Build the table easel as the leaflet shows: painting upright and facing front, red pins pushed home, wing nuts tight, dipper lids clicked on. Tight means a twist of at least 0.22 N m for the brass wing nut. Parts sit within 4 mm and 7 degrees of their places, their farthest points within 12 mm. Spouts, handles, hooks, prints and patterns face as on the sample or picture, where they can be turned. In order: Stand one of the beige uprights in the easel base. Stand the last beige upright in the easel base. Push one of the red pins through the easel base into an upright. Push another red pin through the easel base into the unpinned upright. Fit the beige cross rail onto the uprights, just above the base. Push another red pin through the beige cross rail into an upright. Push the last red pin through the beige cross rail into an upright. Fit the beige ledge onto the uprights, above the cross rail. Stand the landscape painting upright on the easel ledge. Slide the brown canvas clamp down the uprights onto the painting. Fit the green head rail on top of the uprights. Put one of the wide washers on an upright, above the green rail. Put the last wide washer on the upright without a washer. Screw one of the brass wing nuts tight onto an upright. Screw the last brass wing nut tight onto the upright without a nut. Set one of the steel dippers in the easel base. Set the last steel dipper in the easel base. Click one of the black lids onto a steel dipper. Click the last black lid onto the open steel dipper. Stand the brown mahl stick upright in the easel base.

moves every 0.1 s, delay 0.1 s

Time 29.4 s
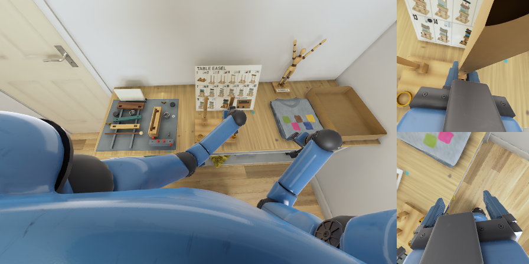C561 R627663321524592531566508426094e570648248 L549678383499573569600499502023e490636289

hold
hold
R499500500500500500460 L499499499
R496501502500498500460 L499498494
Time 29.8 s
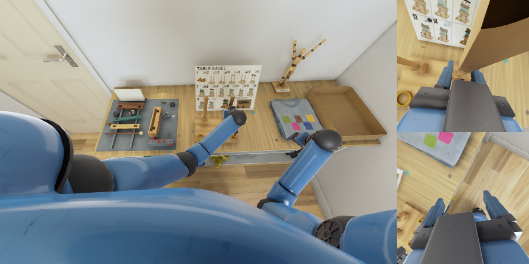C561 R627663321524592531566508426094e570648248 L549678383499573568600499502044e490636289

R491503504501495500460 L500496487
R483506507501491500500 L500493477
R476508511502487500500 L499492468
R472509513502484501460 L496492464499498498500
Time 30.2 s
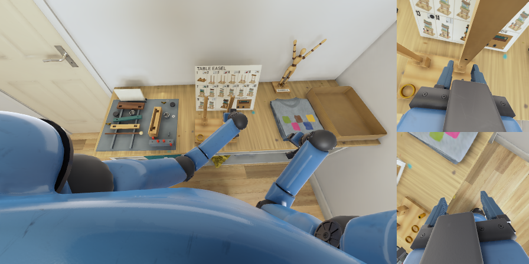C561 R623665323522592533572508431081e569649247 L549676377499573568600499502044e488638285

R470510513502482501460 L490494466496496496483
R470510514502481500460 L483499477493493493500
R471510514502482500462 L477504488491491490500
R471511513502482501500 L475507495489490489500
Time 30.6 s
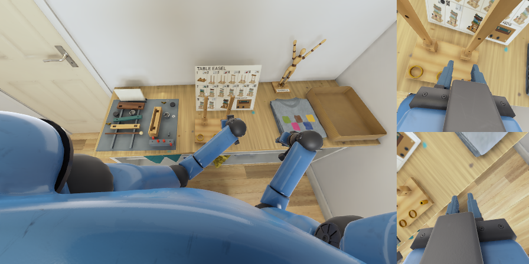C561 R609670330510591541589510455017e565650244 L543674363501578563599491510044e482643278

R471510513503482501500 L475507496489490489500
R471510514503482500500 L476506496490490488500
R471510513502482500500 L476506496490490488500
R470510512502482501500 L477505495490490489500
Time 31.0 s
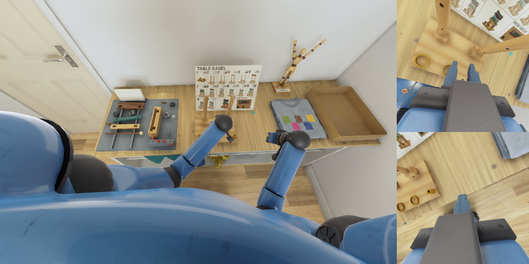C561 R596674335498589545598512482000e564650242 L533677361507586550593477527027e475646277

R469510512503482501500 L477505494490490489500
R469510512503482500500 L477506493491490488500
R467510512503482500500 L478505493491490488500
R465509512503482501500 L478505493490490489500
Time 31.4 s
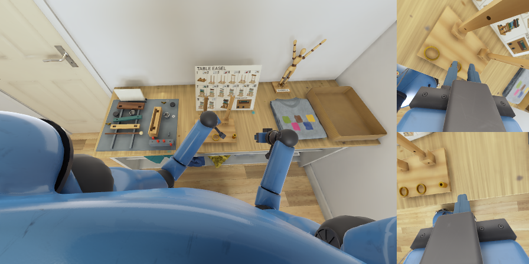C561 R582679341485588546599512510000e563650242 L522679358516591539583466545027e468647274

R464510511503481501500 L478505492490490489500
R463510511503481501500 L477505491491490489500
R462510510502482501500 L477505491491490489500
R462510509502483500500 L477505492490490489500
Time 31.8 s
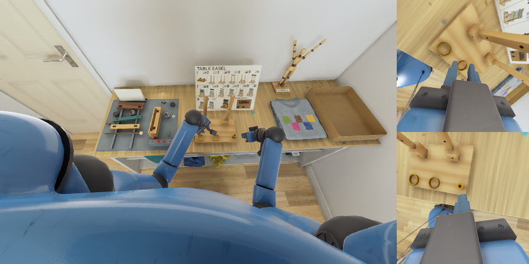C561 R568683345472586544593512535000e562650245 L514681355526592530570461560027e461649270

R463511509503482500500 L477505492490490489500
R464511510503482501500 L476504491490490489500
R465510510503482501500 L476504490490489488500
R468510510503482500500 L477504491490490489500
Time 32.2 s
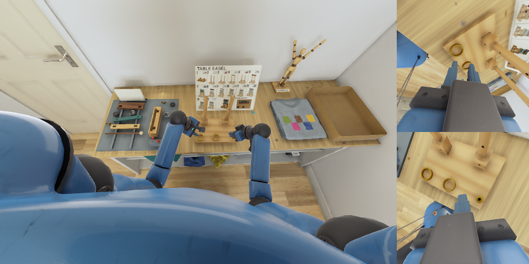C561 R550689350460584537578511562000e562649249 L502683351539590520550461577027e457650265

R471510511503482500500 L477504491491490489500
R474510513503482500500 L476503491491490489500
R477509515503482499500 L477502491490490489500
R481508516503482499500 L477501492490489489500
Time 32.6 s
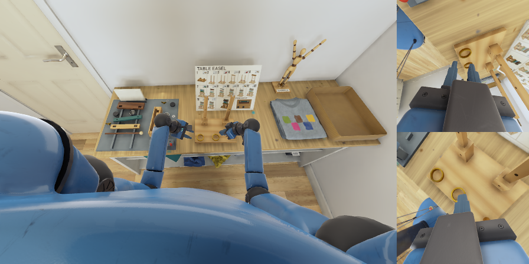C561 R538693355452583529561508579000e561647258 L493685347550585515533465588027e454650260

R485507517504483500500 L477501493491489489500
R490507517504484500500 L478500493491490489500
R493507516503486500500 L478499493491490488500
R496508511503490500500 L478499493491490488500
